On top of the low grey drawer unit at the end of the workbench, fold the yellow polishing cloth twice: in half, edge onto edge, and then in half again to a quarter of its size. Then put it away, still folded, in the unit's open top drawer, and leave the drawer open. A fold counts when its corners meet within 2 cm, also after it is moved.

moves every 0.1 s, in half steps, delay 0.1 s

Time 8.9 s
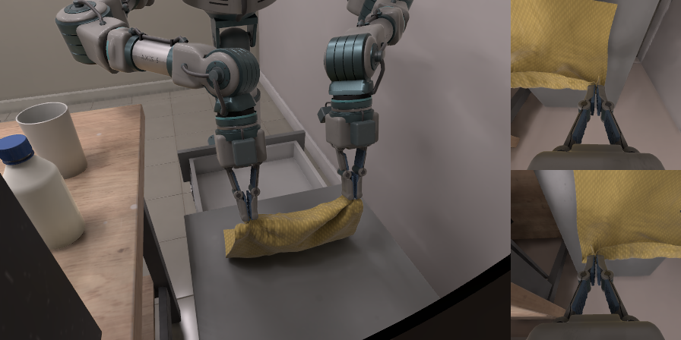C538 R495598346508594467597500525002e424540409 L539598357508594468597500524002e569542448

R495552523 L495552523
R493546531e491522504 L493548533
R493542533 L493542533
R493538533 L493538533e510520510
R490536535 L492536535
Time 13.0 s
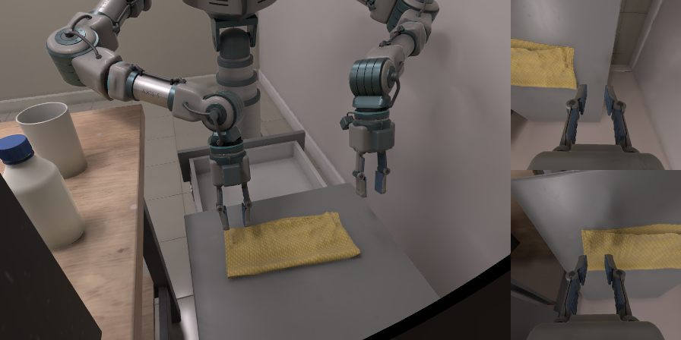C538 R487621365506595469598500520030e411551413 L558611378508594468597500524030e594549465

R502492500 L592472508502500500500
R500496500 L574482508
R500496500 L550490505
L524494503
hold
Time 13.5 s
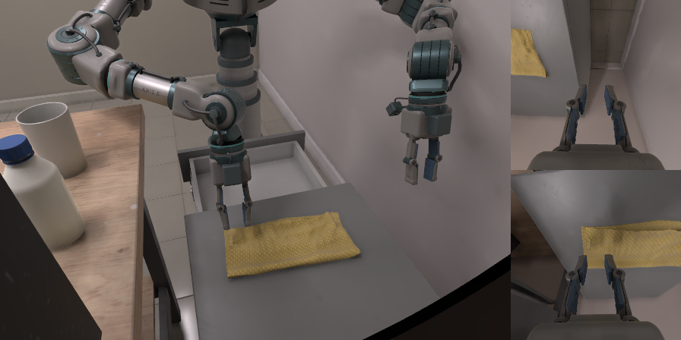C538 R488619364506595469598500520030e412551413 L580605378507595470597501524030e602546472

L500496502
hold
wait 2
R498498502 L496496501
R496498501
hold
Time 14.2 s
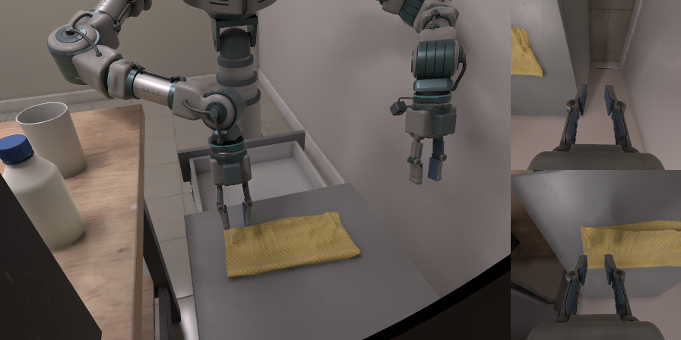C538 R488619364506595469598500520030e412551413 L581605378508595470597500525030e602546472

hold
hold
R506510491
R514526481
R514534483
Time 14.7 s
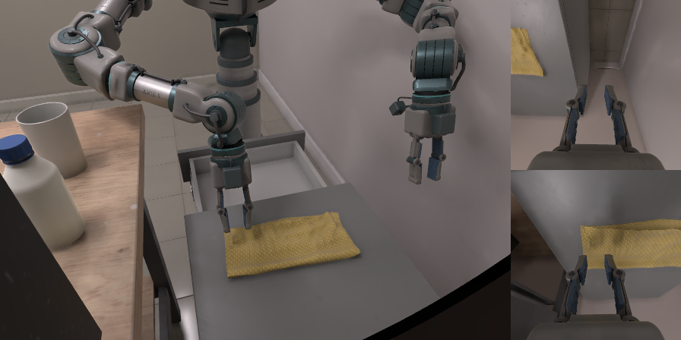C538 R488622363506595469598500520030e413551413 L581605378508595470597500525030e602546472

R508532490500500500500e529512500
R501526494
R498520498
R496520501
R495518503500500500491
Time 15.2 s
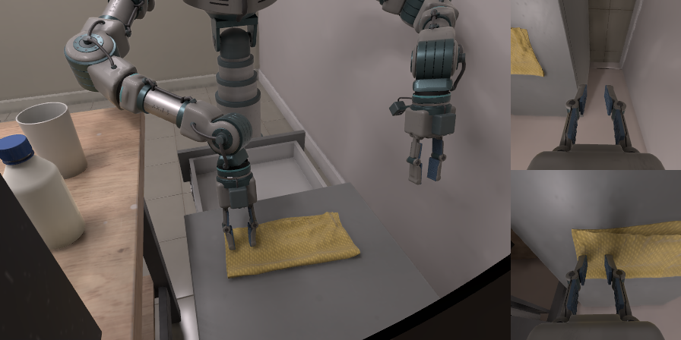C538 R490630360506595470598500520030e418555413 L581605378508595470597500525030e602546472

R499508504
R503508505500500500490
R507510504500500500490
R507510504500500500490 L498498500
R505510503
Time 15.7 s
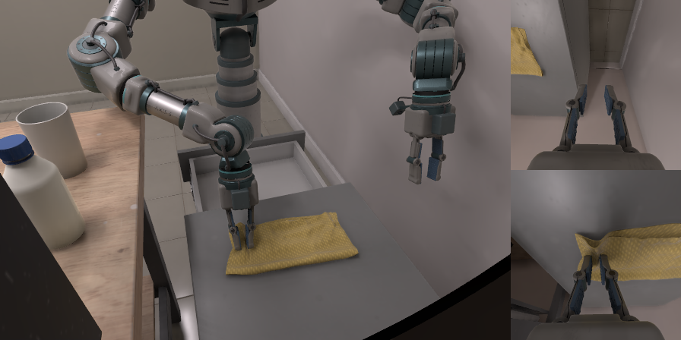C538 R491631360506595469598500520010e419556413 L581605379508595470597500525030e602546472

R505510505502500500495
R507510506502500500495
hold
R503510503
R502506502
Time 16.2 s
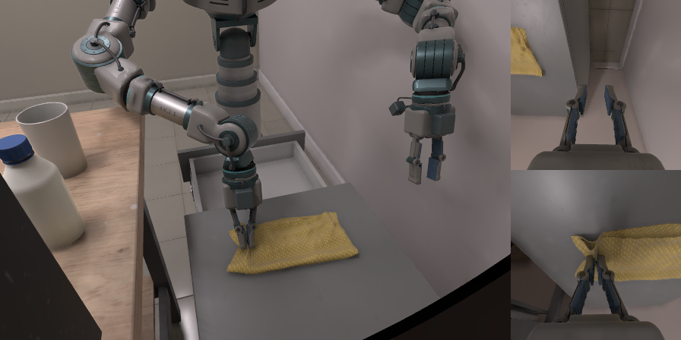C538 R492631360506595469598500520004e421556413 L581605379508595470597500525030e602546472

R503490505
R505472505
R505458503500500500490
R505458503
R503474503
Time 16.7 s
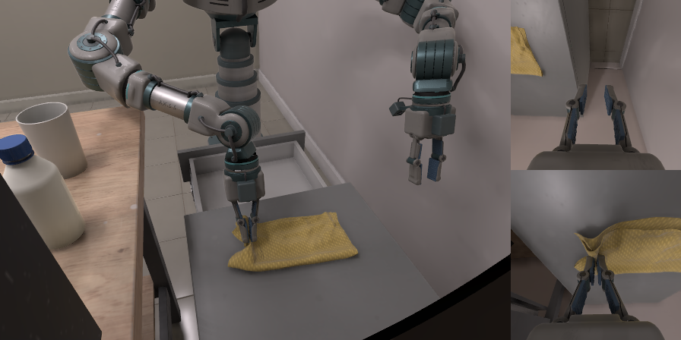C538 R494625361506595470598500520003e421554412 L581605378508595470597500525030e602546472

hold
hold
R498496502
hold
hold
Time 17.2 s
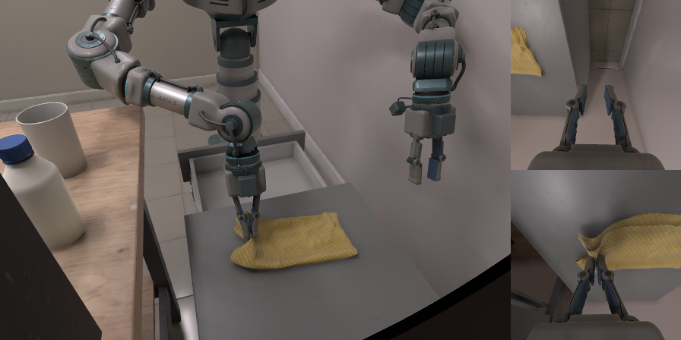C538 R494623361506595470598500520003e421553412 L581605378508595470597500525030e602546472

hold
R509482506500502500500
R520466511500506500500e518484494
R534456514e530480492
R544458516500504500500e540484494
R554464514
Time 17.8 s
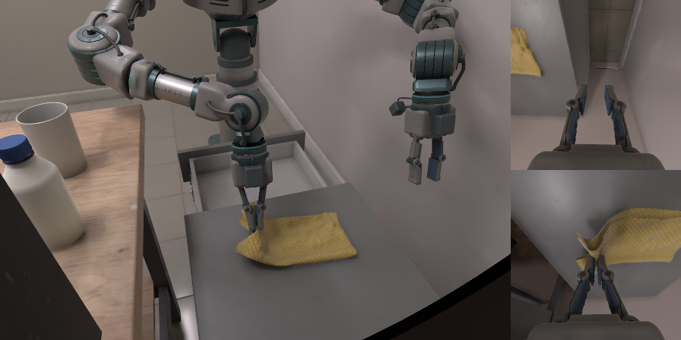C538 R499618362505595470598500517003e423550411 L581605378508595470597500525030e602546472

R559474513
R563488514
R563504514
R556516514
R550524513
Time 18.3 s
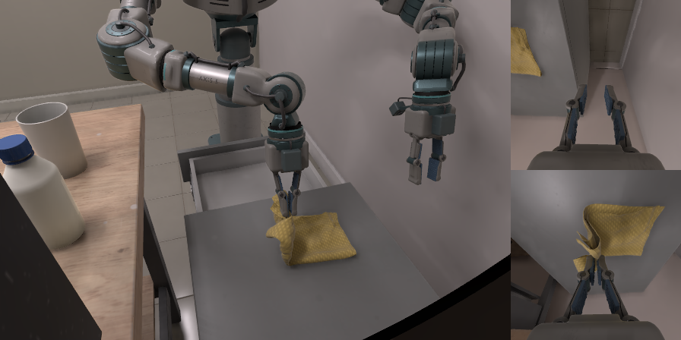C538 R513613365504595470599501516003e439549411 L581605378508595470597500525030e602546472

R539524509
R525522506
R511512505
hold
hold
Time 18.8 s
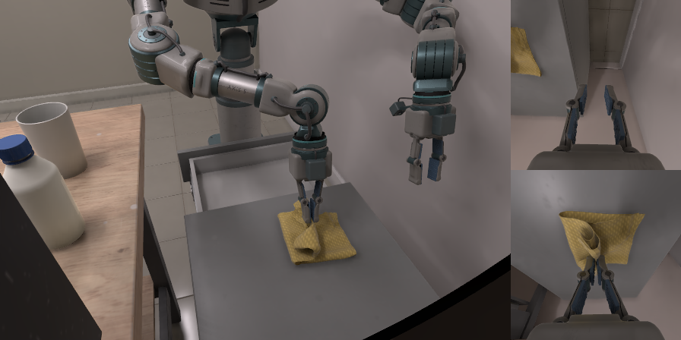C538 R525620367504595469599501516003e449552414 L581605378507595470597500525030e602546472

hold
hold
hold
R507508504
R520520504
R523524505
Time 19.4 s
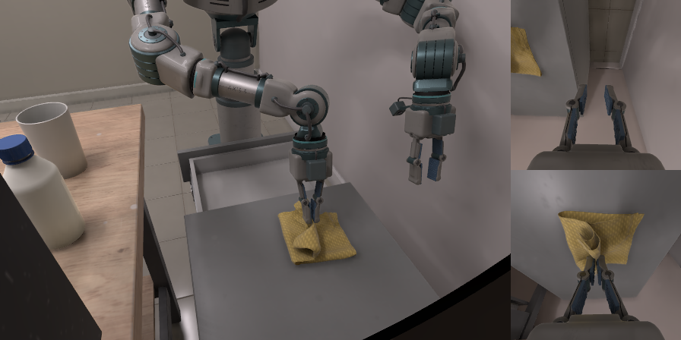C538 R526621367505595469599500516003e450553414 L581605378508595470597500525030e602546472

R521522505
R517520506
R513516507500500500512
R511506506
R511498505500500498522
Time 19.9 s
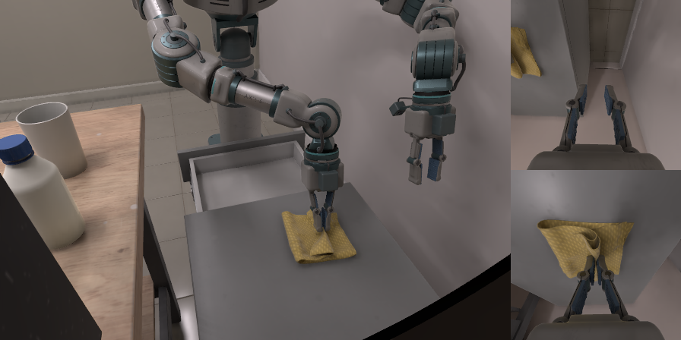C538 R532627368504595469599501516006e459556419 L581605378508595470597500525030e602546472

R513494505
R513492505500500500516
R513488505
R509486504
R500480502e506486499
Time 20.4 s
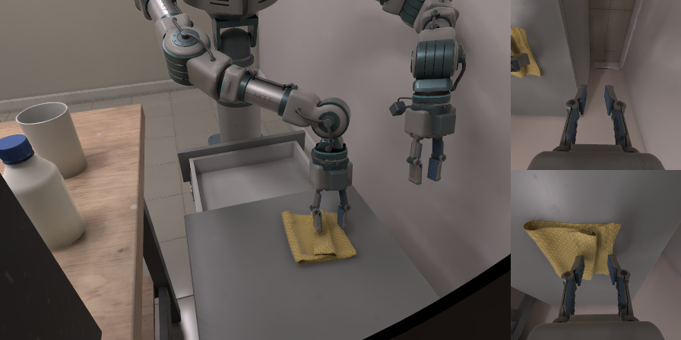C538 R536627368505595470599500516040e463555420 L581605378507595470597500525030e602546472

R491472502
R484470500
R477472501
R474476505502500500500
R476484507
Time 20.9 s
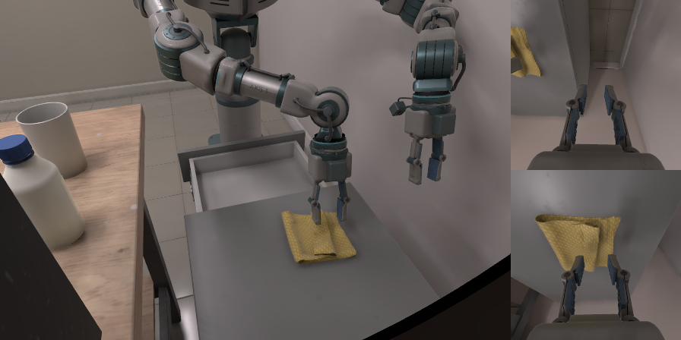C538 R534621369505595470599500516040e459552417 L581605378507595470597500525030e602546472

R484490507502500500500
hold
hold
R498498502
R498500500500500500516
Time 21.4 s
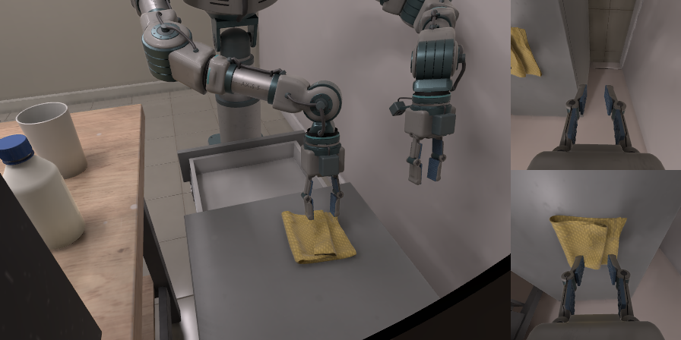C538 R531619369505596471599500516040e455551416 L581605378507595470597500525030e602546472

R496512489
R494524480
R494532482
R498534491
R500530500
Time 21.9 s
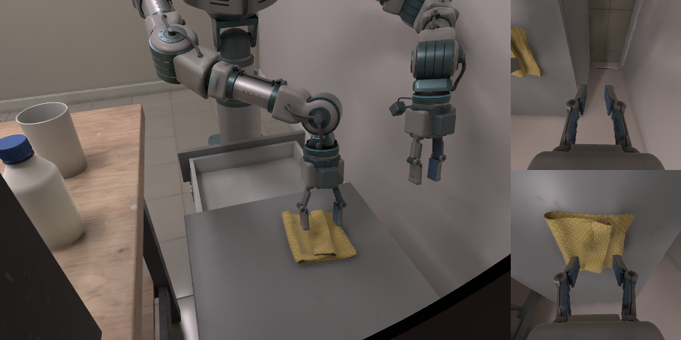C538 R531624366504596471599500516056e458554418 L581605378508595470597500525030e602546472

R503524503
R511512505
R519502508
R522496511
R522496511498500500500
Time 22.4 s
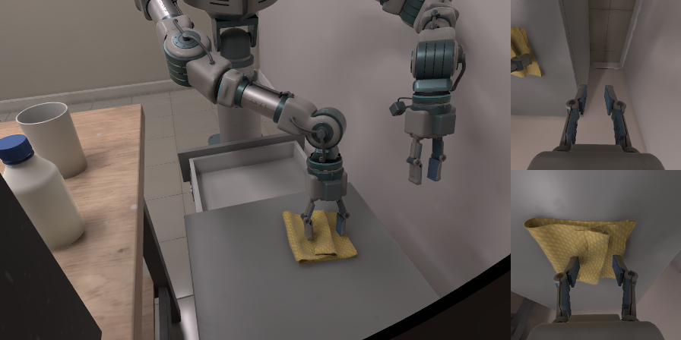C538 R534630366505596471599500516056e464556421 L581605378508595470597500525030e602546472

R524496511494500499500
R526494512492500498500
R528492512490500498500
R528492512488500497500
R526492512488500497500
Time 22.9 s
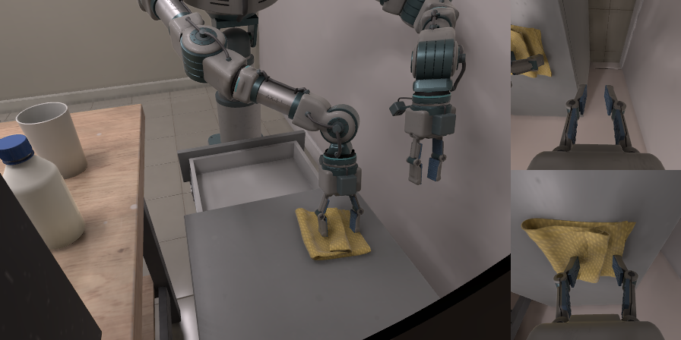C538 R542630368505594466599500516056e471556425 L581605378507595470597500525030e602546472

R524492511488500497500
R524486511490500498500
R519478508492500498500
R505466507
R487460503502500498493e482480478
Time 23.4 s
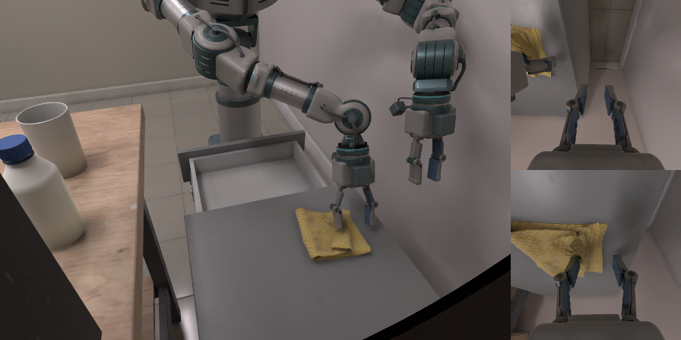C538 R549628370507590458599500516056e476556429 L581605378507595470597500525030e602546472

R469466501508500500500
R453476500512500503486
R447484501514500503500
R447488501514500501500
R451492501512500501500
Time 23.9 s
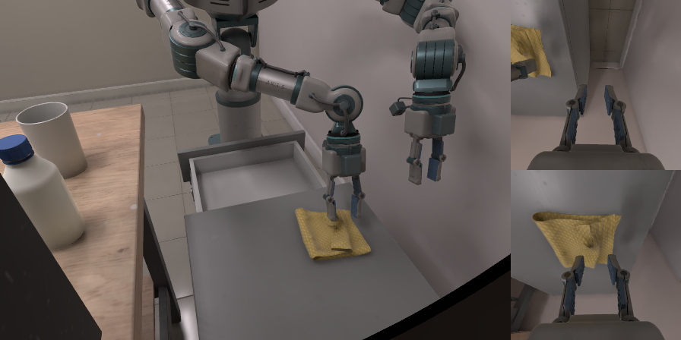C538 R541621370506593464599500516040e465552420 L581605378507595470597500525030e602546472

R457496501512500503500
R475496501
hold
hold
hold
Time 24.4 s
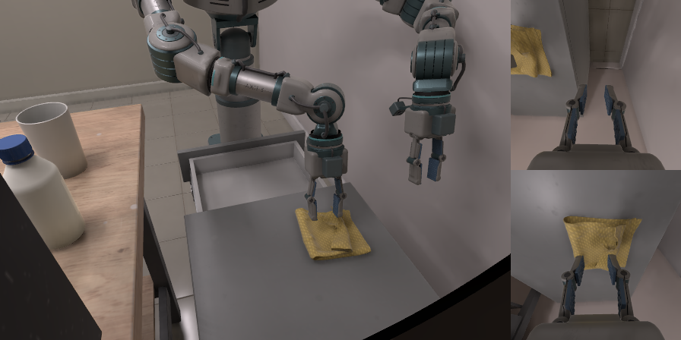C538 R533621370505596471599500516040e457553417 L581605378508595470597500525030e602546472

R476490505 L494498501
R453482510500498500500e447492480 L490498500502500500500
R429474515500496500500e420488472 L482500498
R413466522500496500495e405488475 L476500497500502500500
R404462526500496500500e398486480 L472504498502502500500
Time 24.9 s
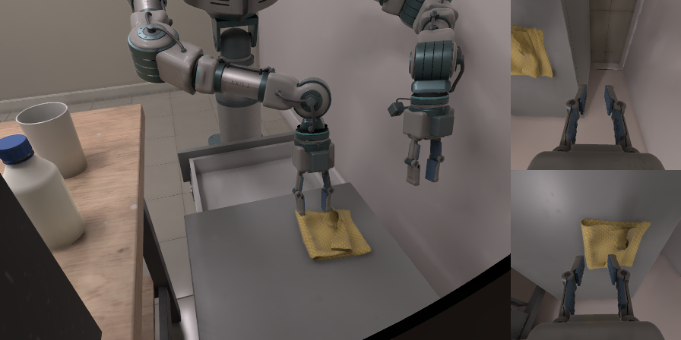C538 R524618373505596471598500518040e446551413 L579606378507595470597500525030e601546470

R404458528502496500490 L470504496502502500494
R405458531502496500500 L468506495
R407454531502496500500 L464506494502502500500
R409452533502496500500 L460508495
R410452536503498503500e414472510 L458508495502502500495e471502475
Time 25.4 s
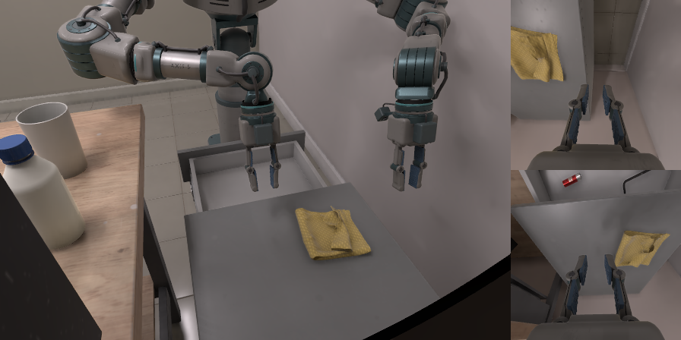C538 R499607381507596471598500522030e417546410 L571608376506596472597500523024e597548467

R412450538503498503500e417468515 L457508493e469502473
R413448540e418470519 L453508492502502500500e465506472
R415446541504498501500 L452512494504502501500
R417444541 L451510491504502501494
R420442546503500503500 L449512491
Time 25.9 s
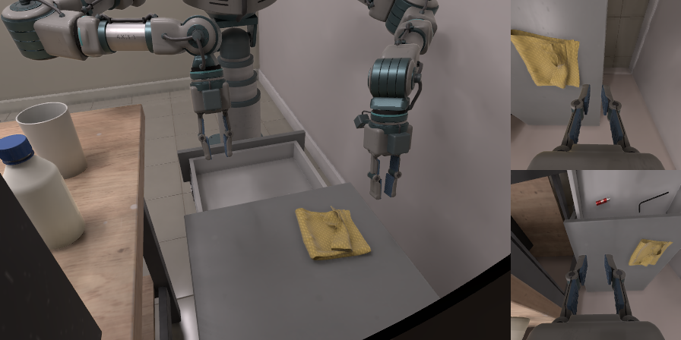C538 R476594392507596473597499525030e393538416 L559612374505597474598500521019e590549461

R422440548505500503500 L446512492502502500500
R426440549509500504500 L442514492504502501500
R430436550511500505500 L437514488504502501494
R436436551511500505500 L435514488502504500500
R442438549511500505500 L439514489502504500500
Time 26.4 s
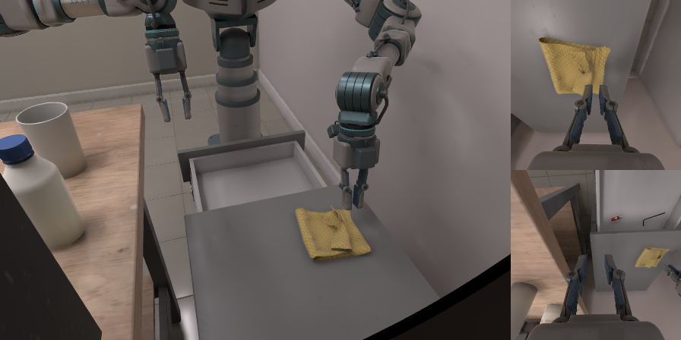C538 R455578404506598479597500525030e373530427 L543616371505597478598500520006e577551455

R457450540511500505500 L452512494502502500500
R471466529 L466506497
R486480515504502501500 L484502499502500502500e478494489
Le489494494
hold
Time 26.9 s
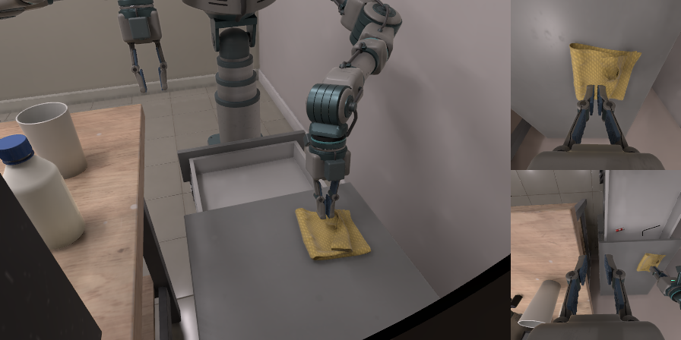C538 R445568413504599486597500525030e365526435 L531620369504598480598500518005e567552450

L503496503498500500500
hold
hold
hold
hold
R503496503e505494497
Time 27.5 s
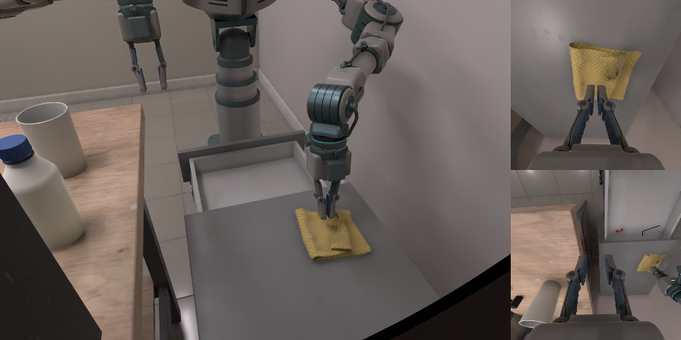C538 R445567413504599486597500524030e365526434 L532619369504598479598500518005e568552450

L503496505
hold
hold
hold
L499510496501500496500
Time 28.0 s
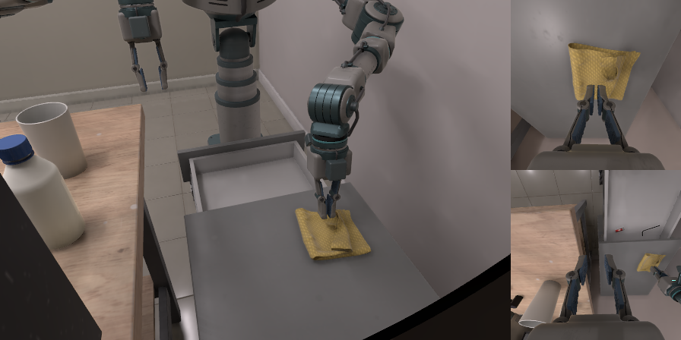C538 R445567413504599486597500524030e365525434 L532619369504598479598500518005e568552451

L496524491502498492500
L495530493502498492500
L499530496
L502526500
L502520502
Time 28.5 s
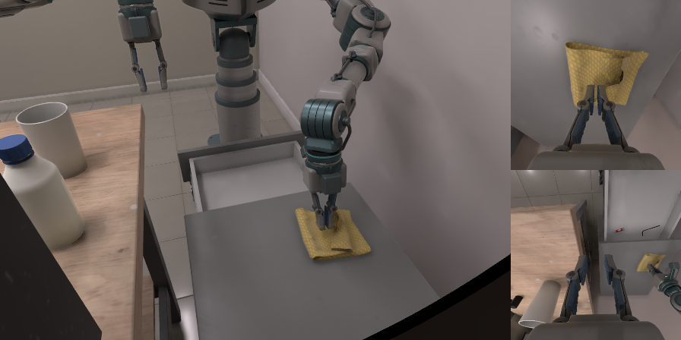C538 R445567413504599486597500524030e365525434 L531626367508598481598495518005e560554449

L503516503
L505516505500500500508
L507508506
L511504506500500500520
L513504505
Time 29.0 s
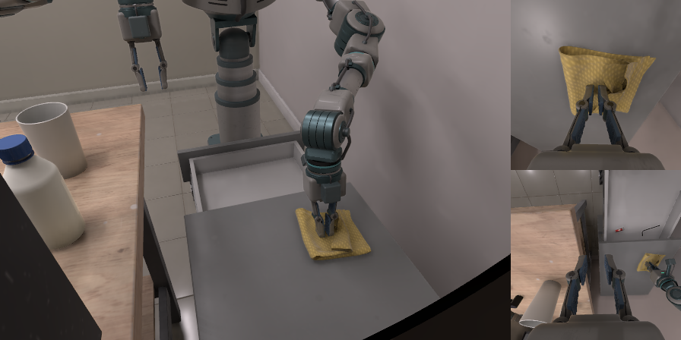C538 R445567413504599486597500524030e365525434 L532630367508598481598495518007e559557449

L513504507500500502516
L519504508500500502500
L517504506500500502518
L517504506500500502500
L517504506500500502517
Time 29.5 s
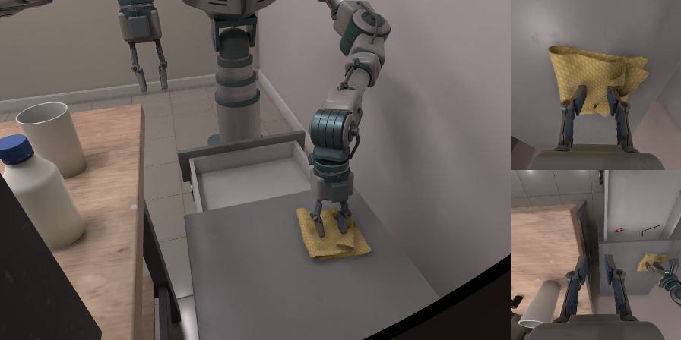C538 R445567413504599486597500524030e366525434 L535631367507598480598497518045e562557450

L519504506
L517504506500500502516
L517504506
L515502505
L511488505
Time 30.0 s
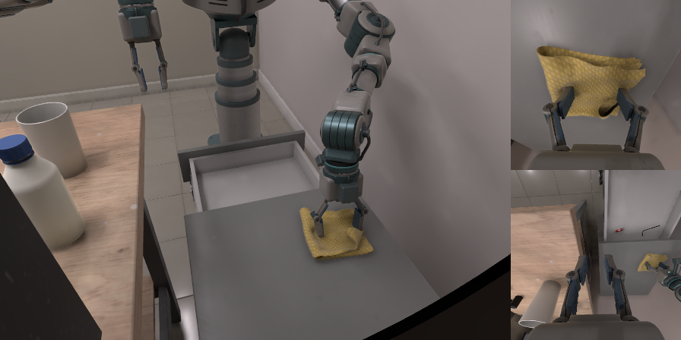C538 R445567413504599486597500524030e365525434 L539632368505598480598498518075e565558452

L507472504
L503458505
L501452506500500500478
L497456512500502502500e518480500
L496466518500502502468e522484503
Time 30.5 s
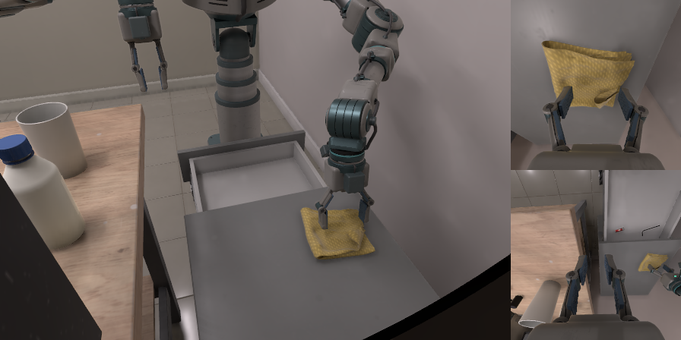C538 R445567413504599486597500524030e365525434 L541625368505598480598498518072e570555452

L499474516500502502500e518490504
L497482516500502502500e509496504
hold
hold
hold
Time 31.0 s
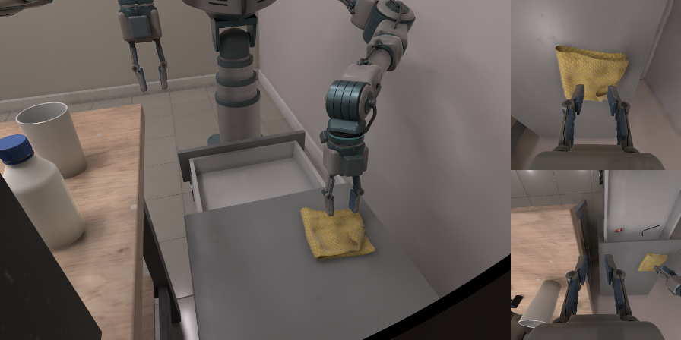C538 R445567413504599486597500524030e365525434 L540619372504598479599500516040e575552454

hold
L490498488500504500484
L477502473500508500472
L475510466500508500500
L481518467500506500500
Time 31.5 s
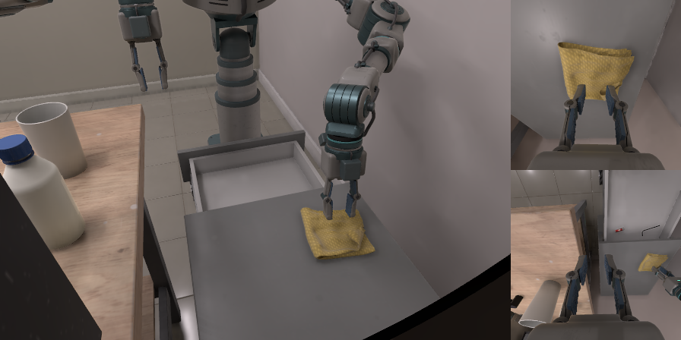C538 R445567413504599486597500524030e365525434 L538620368503598480599500513027e570552452

L490526479
L500528490
L512520492
L521510490
L524502491496500501500
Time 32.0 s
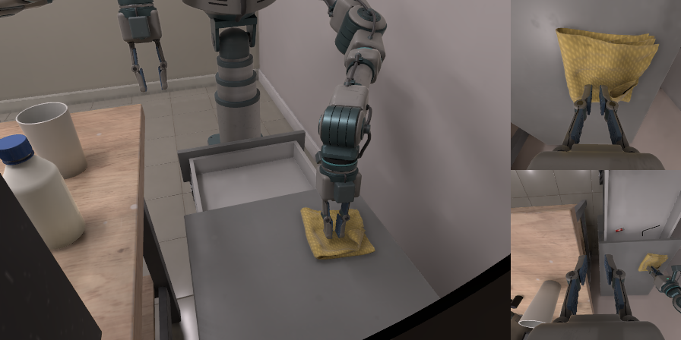C538 R445567413504599486597500524030e365525434 L536627362503598480599500511012e558554448

L530498494
L531496497496500499500
L529494496
L528496496498500500500
L527496498498500500500
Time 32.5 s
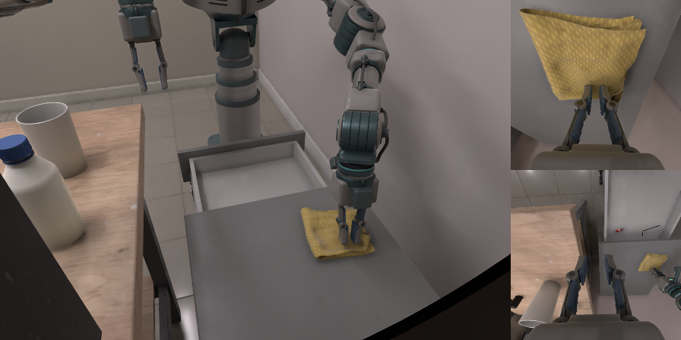C538 R445567413504599486597500524030e365525434 L544628359502597478599500511012e557554448

L527498500496500499500
L525498499
L518502502
L507500504
L500482508
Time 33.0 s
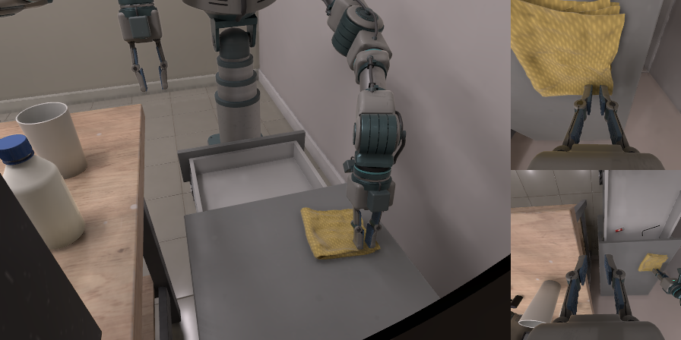C538 R445567413504599486597500524030e365525434 L550629357503597476599500511012e556554448

L497460512500500500508
L493456525500498500500
L485464540502496500518e558492517
L480476547504496501500e548492517
L477482548504494501512
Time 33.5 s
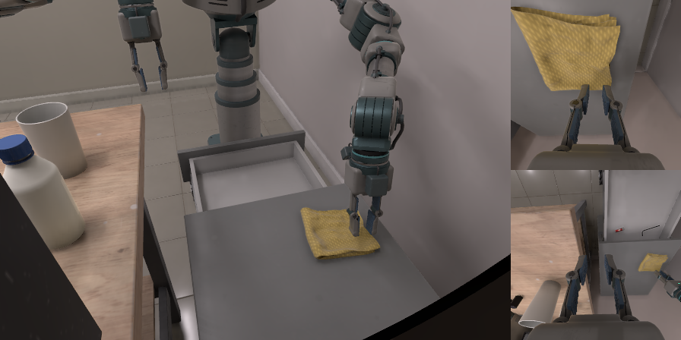C538 R445567413504599486597500524030e365525434 L548622361503597477599500512028e568552451

L478488546504494501500
L481494539504496501500
L489498524
hold
hold
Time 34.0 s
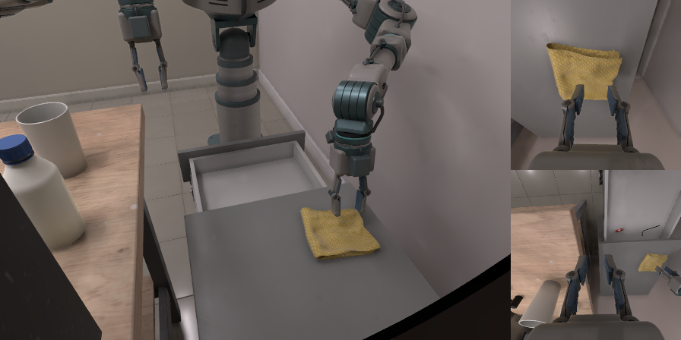C538 R445567413504599486597500524030e365525434 L543619371504598479599499516040e577552454

hold
L497514495
L492530490
L493536492
L497532497
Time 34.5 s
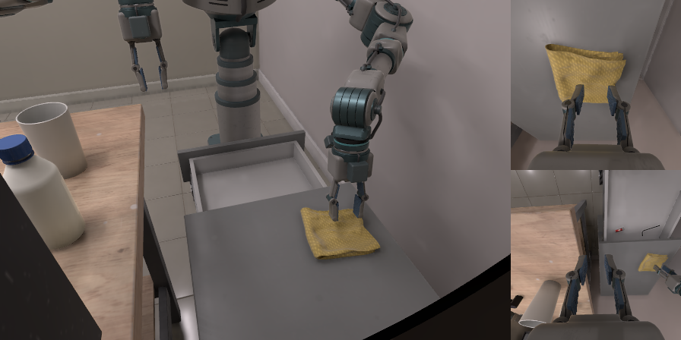C538 R445567413504599486597500524030e365525434 L542623370504598480599500516040e574554453

L500526502
L502520502
L503518503
L503516503500500502490
L499512504
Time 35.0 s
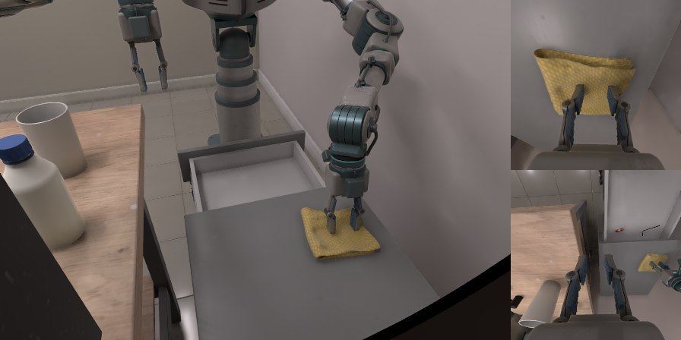C538 R445567413504599486597500524030e365525434 L542631369504598479599500516040e570557453

L493510503500500500490
L489512502500500500490
L487512501500500502490
L485512501500500502490
L487512501502500502490
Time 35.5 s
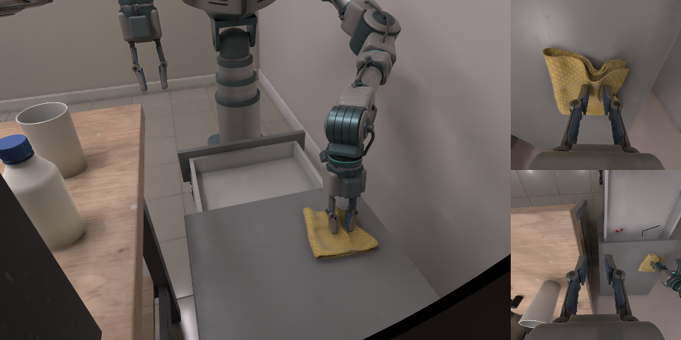C538 R445567413504599486597500524030e366525434 L540630369504598479599499516021e568558453

L487512503502500502491
L491512504500500502494
L493512505500500502495
L495510503
L493494503
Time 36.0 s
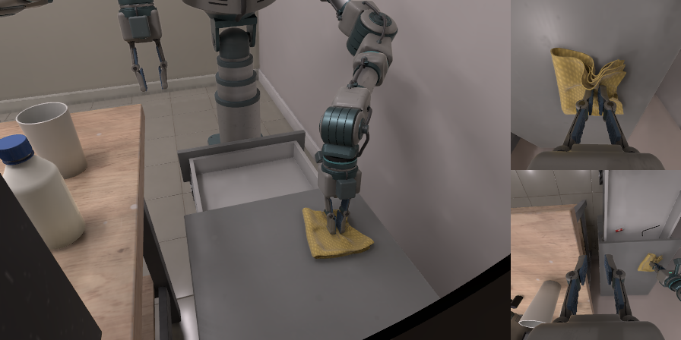C538 R445567413504599486597500524030e366525434 L538630369503598479599500516007e567558452

L493474503500500500500
L494458501
L493454503e506476493
L497472503
hold
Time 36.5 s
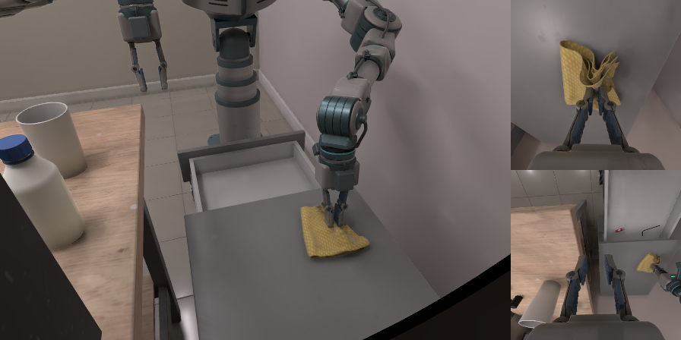C538 R445567413504599486597500524030e365525434 L536624369504598479599500516007e568555451

hold
hold
L487478503
L471458504
L456442505
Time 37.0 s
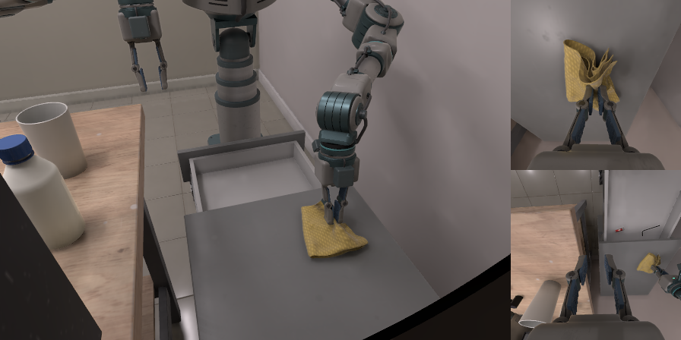C538 R445567413504599486597500524030e365525434 L535622368503598480599500516007e569553451

L447438509
L437446519
L426462529502500500500
L420478546506498501500
L419490562512496503500e473500492
